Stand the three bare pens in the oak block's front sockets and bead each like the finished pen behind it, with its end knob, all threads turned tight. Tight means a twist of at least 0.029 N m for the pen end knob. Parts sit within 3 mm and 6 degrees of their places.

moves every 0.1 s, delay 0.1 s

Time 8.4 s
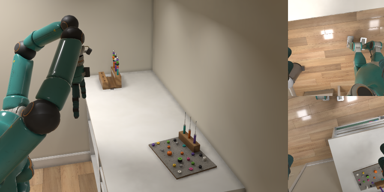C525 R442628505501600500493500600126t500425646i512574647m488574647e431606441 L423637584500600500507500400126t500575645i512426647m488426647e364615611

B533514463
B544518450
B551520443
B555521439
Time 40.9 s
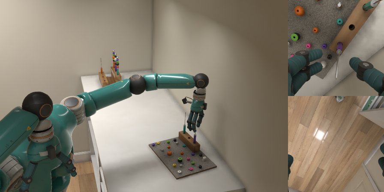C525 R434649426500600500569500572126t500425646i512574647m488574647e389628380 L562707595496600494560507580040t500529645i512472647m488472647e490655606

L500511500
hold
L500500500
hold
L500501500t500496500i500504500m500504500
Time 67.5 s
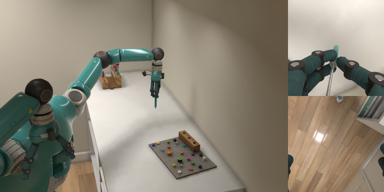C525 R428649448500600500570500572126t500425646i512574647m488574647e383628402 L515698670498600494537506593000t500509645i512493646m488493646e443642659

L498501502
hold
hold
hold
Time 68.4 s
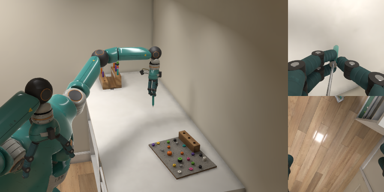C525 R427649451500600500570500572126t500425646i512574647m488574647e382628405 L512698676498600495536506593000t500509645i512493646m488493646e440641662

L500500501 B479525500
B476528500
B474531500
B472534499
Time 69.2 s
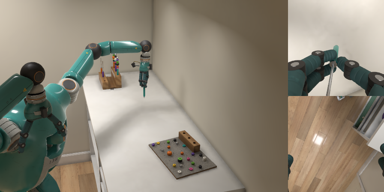C525 R413649482500600500570500571126t500425646i512574647m488574647e368628436 L498698707498600495536506593000t500509645i512493646m488493646e427641693

B470535500
B472533500
B474531500
B477528500
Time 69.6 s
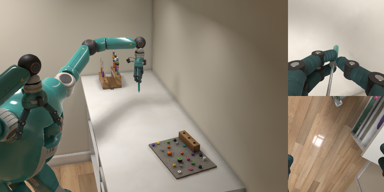C525 R405649501500600500570500571126t500425646i512574647m488574647e360628455 L490698726498600495536506593000t500509645i512493646m488493646e419641712

B480525499
B483521499
B486516500
Lt500492496i500505498m500505498 B490511500
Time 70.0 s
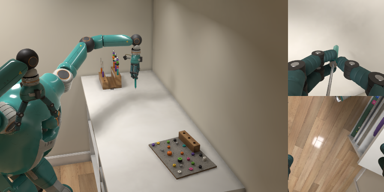C525 R400649514500600500570500571126t500425646i512574647m488574647e354628468 L485698739498600495536506593000t500509645i512493646m488493646e413641725

B495506500
hold
hold
hold
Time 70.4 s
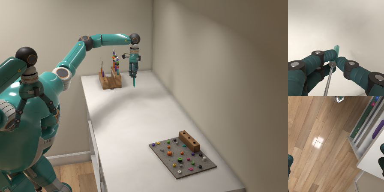C525 R398649518500600500570500571126t500425646i512574647m488574647e352628472 L483698743498600495536506593000t500508645i512493646m488493646e411641729

hold
hold
hold
hold
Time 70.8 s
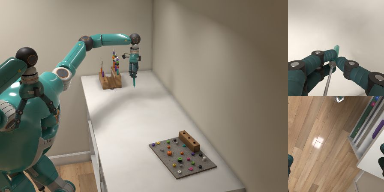C525 R398649518500600500570500571126t500425646i512574647m488574647e352628472 L483698742498600495536506593000t500508645i512493646m488493646e412641729

L493500506500498500500
L484501514500495500500
L476502521500492500500
L470503526500490500500
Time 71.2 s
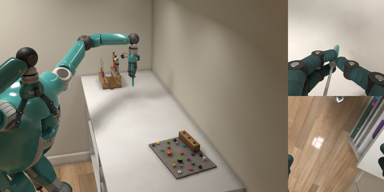C525 R398649518500600500570500571126t500425646i512574647m488574647e352628472 L480698745498600495532506594000t500508645i512493646m488493646e409640729

L466503530500488500500
L463503532500488500500
L463503532500488500500e475495501
L463503532500487500500e478498502
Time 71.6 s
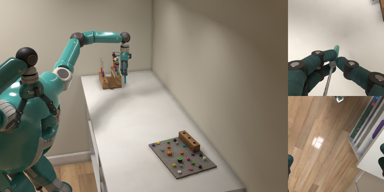C525 R398649518500600500570500571126t500425646i512574647m488574647e352628472 L465700758499600494516506599000t500508645i512493646m488493646e398635730

L463503533500487500500e481498501
L463503533500488500500e484498500
L463504532500488500500e486500500
L463504531500488500500e489502501
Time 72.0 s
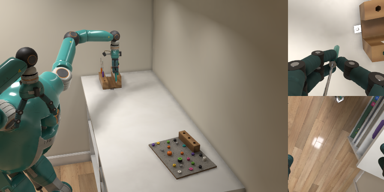C525 R398649518500600500570500571126t500425646i512574647m488574647e352628472 L449701772500600494497506600000t500508645i512493646m488493646e390635730

L467503529500489500500e492503501
L471502525500490500500e495504502
L479502518500493500500e497504502
L485502512501495501500
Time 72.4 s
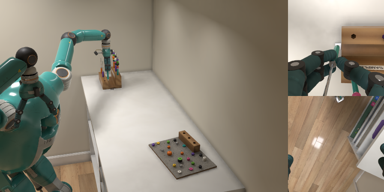C525 R398649518500600500570500571126t500425646i512574647m488574647e352628472 L434703784502600493480507598000t500508645i512493646m488493646e386636731

L493501506
L498500502500499500500
hold
hold
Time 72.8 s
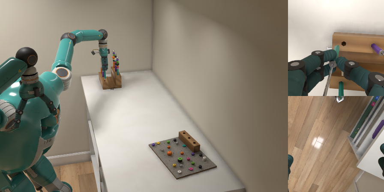C525 R398649518500600500570500571126t500425646i512574647m488574647e352628472 L430704788502600494475506597000t500508645i512493646m488493646e385637731

L498503506499500500500
L496507512498501500500
L497510511498501500500
L499511507
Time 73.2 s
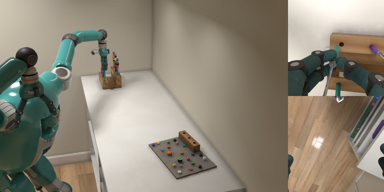C525 R398649518500600500570500571126t500425646i512574647m488574647e352628472 L429705790502600492476508597000t500508645i512493646m488493646e388639732

L499511503
L500511501
L500512500
L500513500
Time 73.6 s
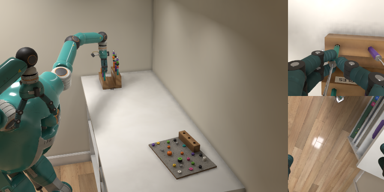C525 R398649518500600500570500571126t500425646i512574647m488574647e352628472 L429710792502600491476509597000t500508645i512493646m488493646e390642733

L500515500
L500515500
L500513500
L500509500
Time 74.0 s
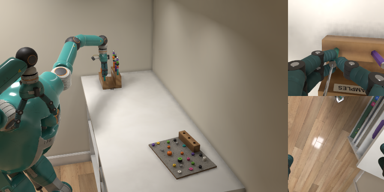C525 R398649518500600500570500571126t500425646i512574647m488574647e352628472 L429716792502600491476509597000t500508645i512493646m488493646e391644733

L500504500
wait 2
Lt500494498i500506498m500506498
Lt500499499i500502499m500501499
Lt500507501i500493500m500493500
Lt500512501i500488500m500488500
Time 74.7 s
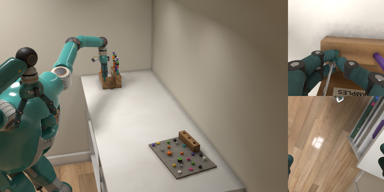C525 R398649518500600500570500571126t500425646i512574647m488574647e352628472 L429718792502600491476509597000t500508644i512493646m488493646e391644734

Lt500513501i500487500m500487500
Lt500508501m500491501
Lt500503500i500496500
Lm500499500
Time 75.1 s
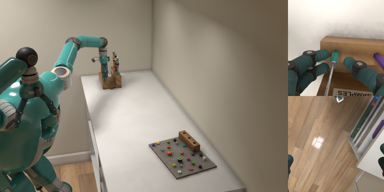C525 R398649518500600500570500571126t500425646i512574647m488574647e352628472 L429719792502600491476509597023t500521645i512481646m488481646e391644734

hold
hold
L500498500
L500489500
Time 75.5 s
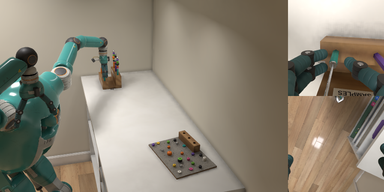C525 R398649518500600500570500571126t500425646i512574647m488574647e352628472 L429718792502600491476509597024t500521645i512480646m488480646e391644734

L500478500502500500500
L499466500503500501500e492487496
L500456499503500501500e493485494
L501451497504500501500e494482493
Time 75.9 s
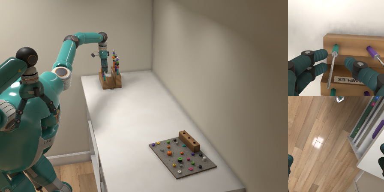C525 R398649518500600500570500571126t500425646i512574647m488574647e352628472 L429707792501600495476506597024t500521645i512480646m488480646e389641733

L503453493504500501500t500496500i500503500m500503500
L512470480i500504500m500504500
L522490465501500500500t500496500
L527502457501499500500i500501500m500501500
